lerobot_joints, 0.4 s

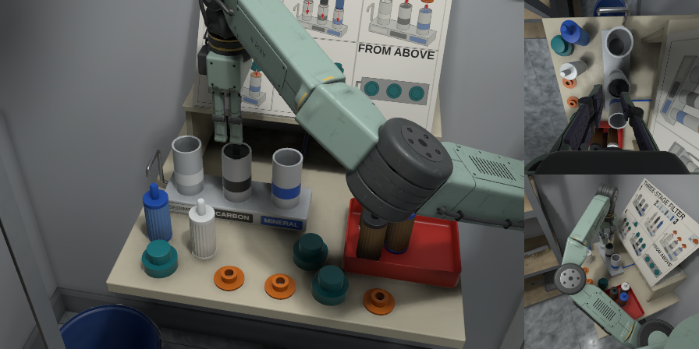R joints -52 115 77 82 66 105 134, 746 55 199, 0 0 -100, 18 -98 0, 29. Torso joints 558. Base. Camera 398 799 791, 28 -71 -65, -93 -38 1
{"j1.pos": -52.2, "j2.pos": 115.3, "j3.pos": 77.0, "j4.pos": 82.4, "j5.pos": 65.7, "j6.pos": 105.1, "j7.pos": 133.5, "grip.pos": 24, "t1.pos": 557.7, "forward.pos": 0.0, "left.pos": 0.0, "turn_left.pos": 0.0}

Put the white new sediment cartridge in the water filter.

{"j1.pos": -58.2, "j2.pos": 112.6, "j3.pos": 78.2, "j4.pos": 80.7, "j5.pos": 68.7, "j6.pos": 104.5, "j7.pos": 136.5, "grip.pos": 24, "t1.pos": 557.7, "forward.pos": -0.2, "left.pos": 0.0, "turn_left.pos": 0.0}
